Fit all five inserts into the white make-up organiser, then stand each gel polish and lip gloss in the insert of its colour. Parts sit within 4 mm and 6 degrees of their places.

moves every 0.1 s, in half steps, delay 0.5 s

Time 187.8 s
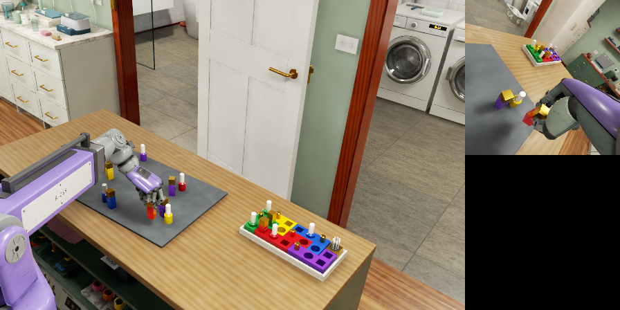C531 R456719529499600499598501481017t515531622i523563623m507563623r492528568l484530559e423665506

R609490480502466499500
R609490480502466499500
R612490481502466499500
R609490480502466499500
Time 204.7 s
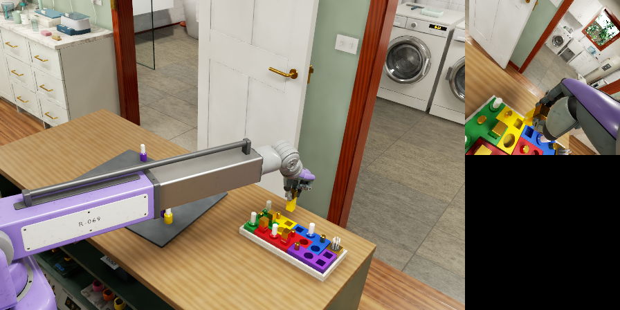C531 R560710535500600500563500578017t515530622i524562623m507563623r492529564l483531556e524659498

R499550498500502500500
R499540498
R499534498
R499528498
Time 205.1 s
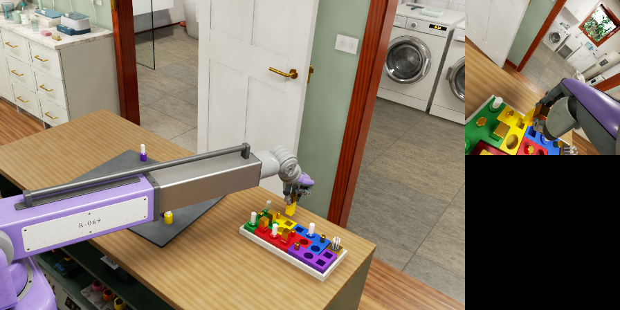C531 R561718536499600501568500574017t515530622i524562623m507563623r492529564l483531556e524666498

R499524498
R499512498
Rt502514496i498491498r500500498
hold
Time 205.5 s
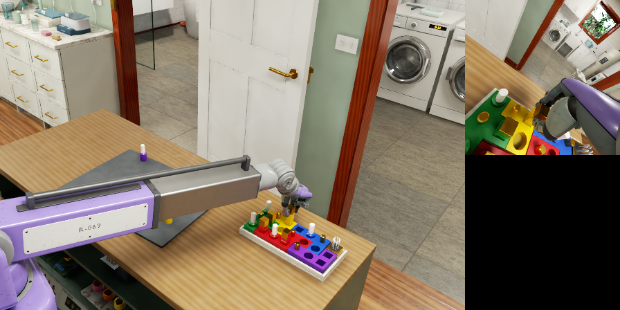C531 R561728536499600501568500573017t515530622i524562623m507563623r492529564l483531556e524674499

hold
hold
Rt501508498i500496499m500497499r500500499
Rt500501500i500501500m500501500r500500501
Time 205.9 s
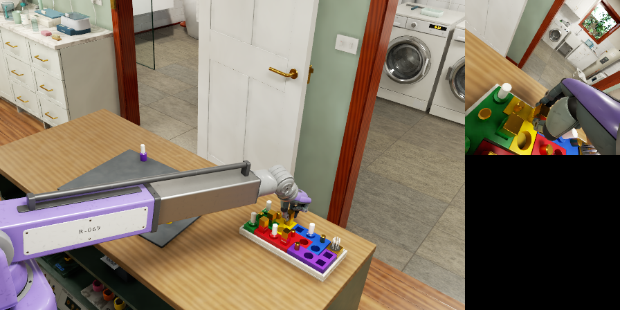C531 R561731536499600501568500573017t515530622i524562623m507563623r492529564l483531556e524677499

Rt500499500r500500501
Ri500501500m500501500r500500499
Rt500499500i500501500m500501500r500500499
Ri500501500
Rt500495500i500505500m500505500r500500501
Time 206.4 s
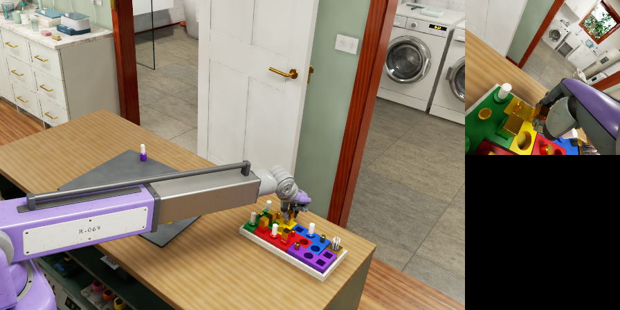C531 R561731536499600501568500573018t515529622i524561623m507562623r493529564l483531556e524677499

Rt500496500i500508500m500506500r499500503l500500502
Rt501498500i500506500r499501509l500500509
Rt501501500l500500506
R499490498r499501506l500501509
R499476498r499502504
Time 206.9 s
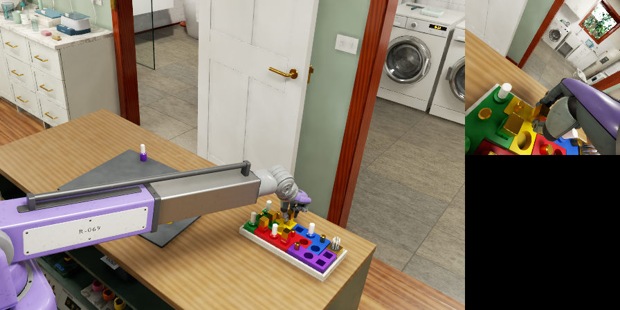C531 R561731536499600501568500573022t514527622i523563623m507565623r493529564l483531557e524677499

R499462498r500501503l499501505
R496450498r500501502
R480454499500502500500l500501502
R452468501500506500500l500501502
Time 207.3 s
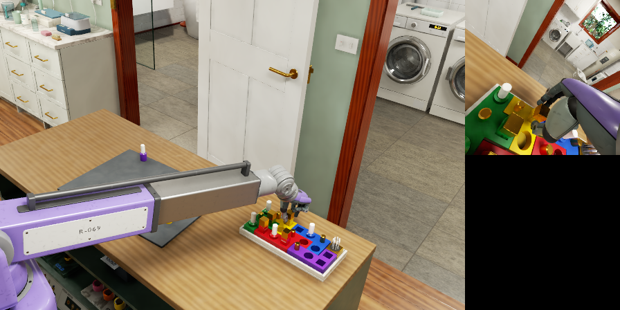C531 R561731536499600501568500573031t515524622i524570623m507570623r492530573l483531564e524677499

R426484501500512500500
R405492501500514500500
R394496503500514500500
R391498503500516500500
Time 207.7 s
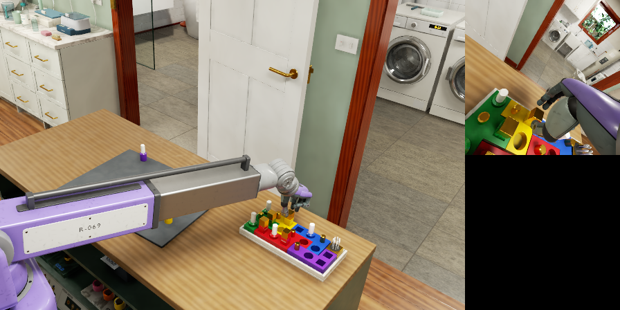C531 R560723536499600501568500573030t515525622i523570623m507570623r491531577l482532569e522669499

R391500503498516501500
R391498503498516501500
R391498503500516500500
R393498502500514500500
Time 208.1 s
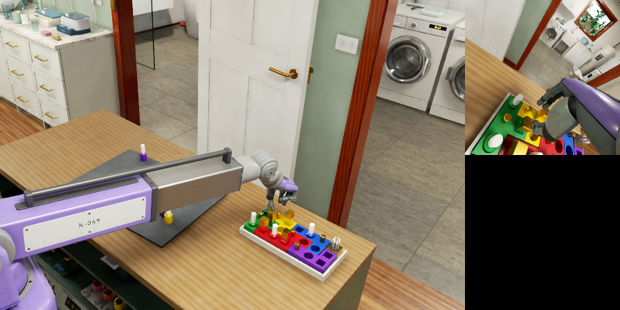C531 R544720537500600501574500567030t515525622i523570623m507570623r491532578l481532570e503668499

R394498503498514501500
R392498504498516501500
R391498503500516500500
R393498502501514502500
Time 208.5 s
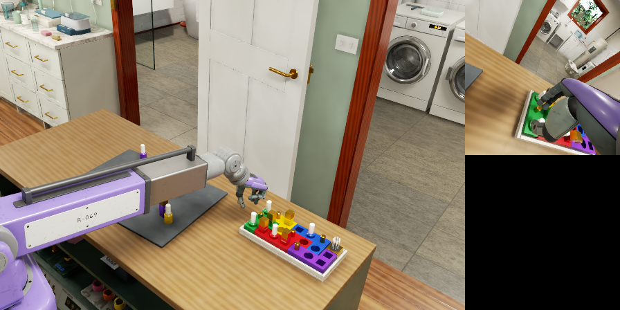C531 R521720538500600501582500558030t515525622i523570623m507570623r491532578l481532570e479668501

R393498502499514503500
R394500503498516501500
R398500503498516501500
R410498502500512500500
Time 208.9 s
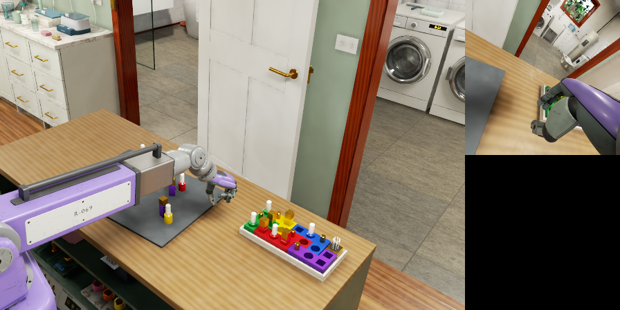C531 R498720539500600500588499548030t515525622i523570623m507570623r491532578l481532570e457667502

R428498500501510502500
R451498499
R476498499499504503500
R490498499
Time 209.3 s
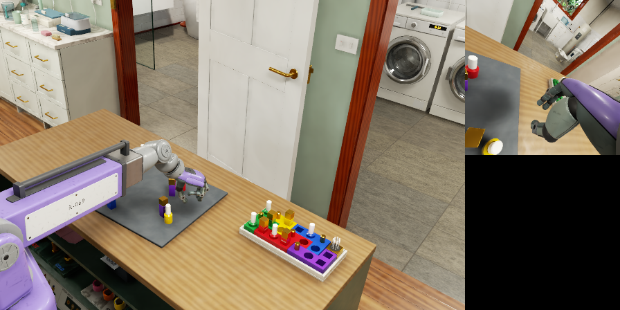C531 R476720539501600500592499538030t515525622i523570623m507570623r491532578l481532570e437667503

hold
hold
hold
hold
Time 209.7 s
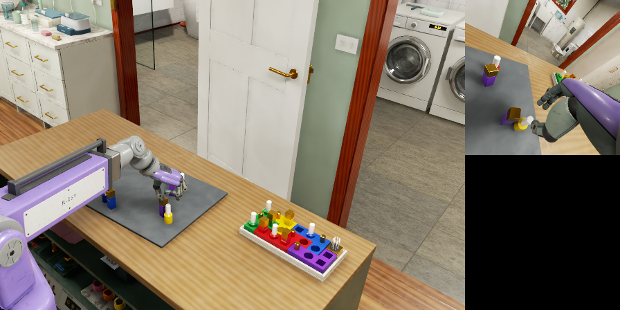C531 R462720540500600500595500532030t515525622i523570623m507570623r491532578l481532570e427667504

hold
R503500498
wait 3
R501512497
R501528497
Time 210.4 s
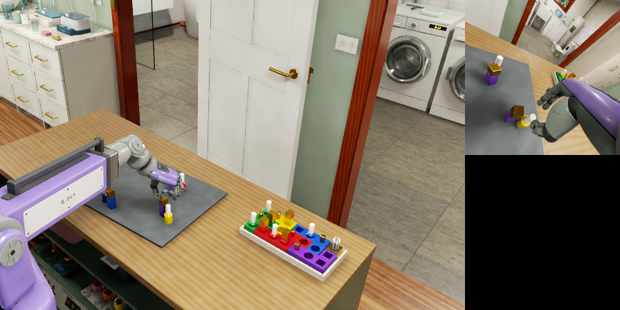C531 R462720540500600500595500532030t515525622i523570623m507570623r491532578l481532570e427667504

R501542497499498498500
R501548497
R501540497
R501528497
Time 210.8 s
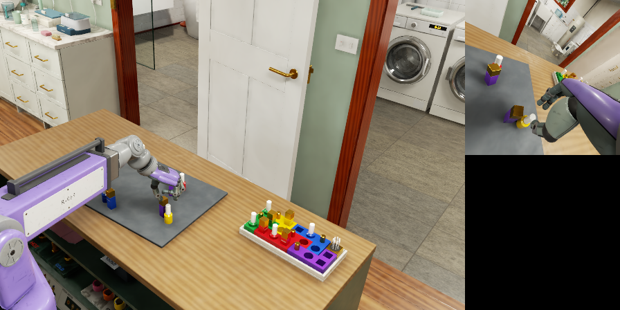C531 R462721540500600500595500532030t515525622i523570623m507570623r491532578l481532570e428668504

hold
R499502498
hold
hold
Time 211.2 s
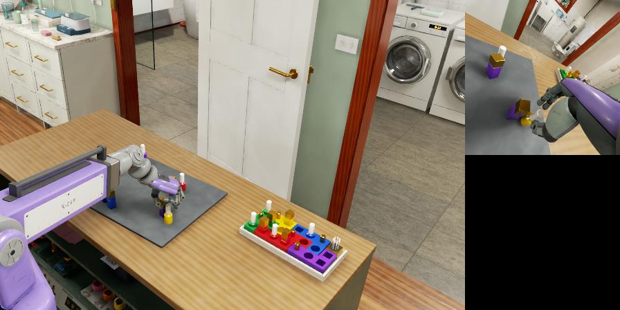C531 R462731540500600499595500532030t515525622i523570623m507570623r491532578l481532570e427675504

hold
Rt500505500i500497500m499496500
Rt500506500i500495500m499494500
Rt500506500i500495500
Rt500505500i500495500m500494500
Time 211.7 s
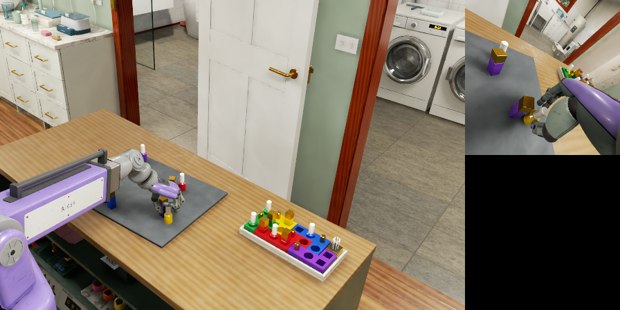C531 R462732540500600499595500532030t515525622i523570623m507570623r491532578l481532570e427677505

Rt500505500i500495500m500495500
Rt500505500i500495500m500495500
Rt500505500i500496499m500494500
Rt500500499i500495499m500497500
Ri500497499m500500499
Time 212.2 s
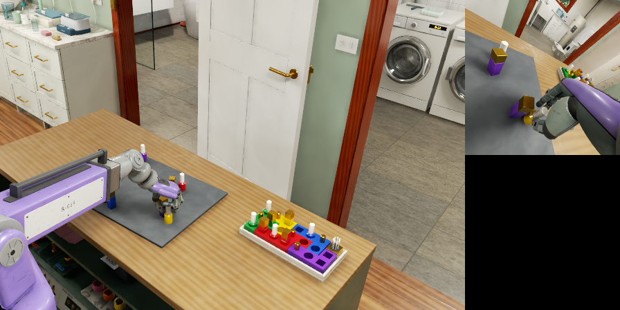C531 R462732540500600499595500532017t515532622i524564623m506564623r491532578l481532570e427677505

Rt500506498i500503501m500497499l501500500
Rt501513496i499502500m500494497r500499497l501500498
Rt501514496i499499500m500493498r500499496l502499496
R501492497t500510497m500493497r500499496
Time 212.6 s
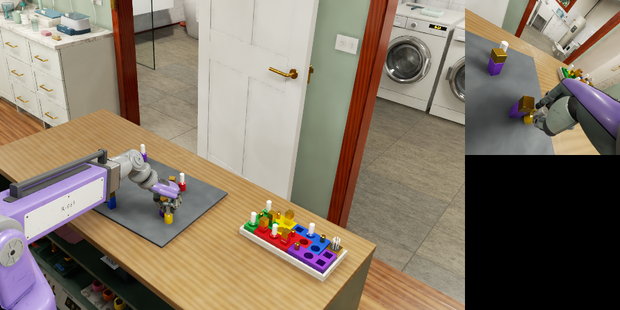C531 R462732540500600499595500532010t515534623i524559622m506559624r491532578l481532570e427677505

R503478498t500510497i499495499m500492497r500499496l502499496
R509456496502502499500r500499496l501499496
R521434496i500496499r500499496l501499496
R542426491500504500500t500511496r500499496l501500496
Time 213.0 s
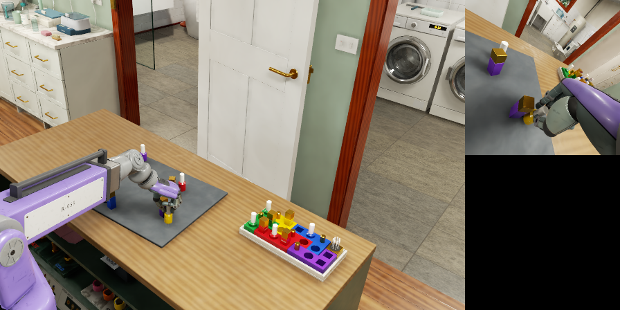C531 R462732540500600499595500532008t516537622i523561622m506559623r491531576l482532568e427677505

R565428490500508500500t500513495m499491496r500499496l501500497
R586442488500510500500t500514495i499496499r500499496l501500497
R598458485500510500500t500515494i499495499m499490495r500499496l500500498
R604472483500512500500r500500496
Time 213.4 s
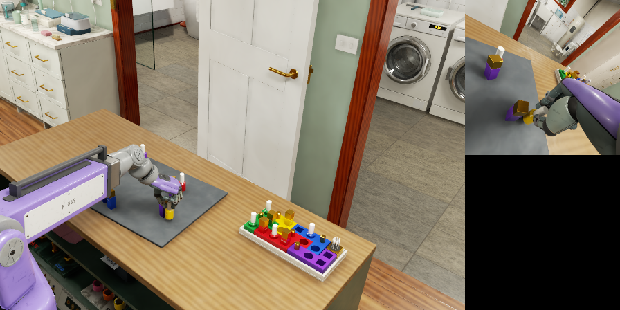C531 R464724539501600500595499532008t516536622i523560622m507559624r492530572l483530563e429670504

R606484482500512500500r500500496l500501499
R607492484501512497500
R609496483501512497500
R607498484499512498500
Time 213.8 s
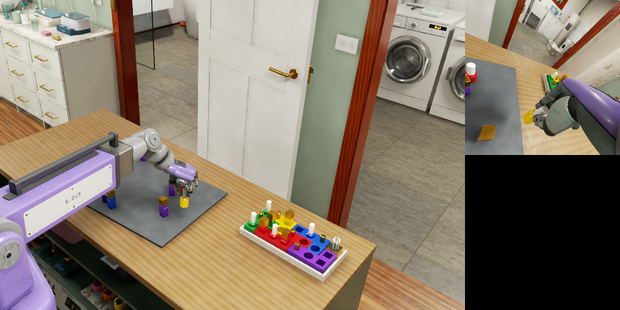C531 R480712537500600500597500526008t516537622i524560622m506559623r492528568l483530558e442660505

R607498484500512500500
R609498483502512499500
R609498483501512497500
R606498482501512497500
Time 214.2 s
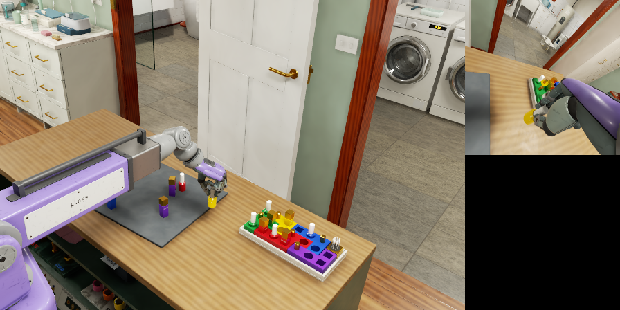C531 R503710534500600500598500517007t516537622i524560622m506559623r492528565l483531557e461659506

R604498483499512498500
R600498484499512498500
R590498488502510499500
R572496488502508499500
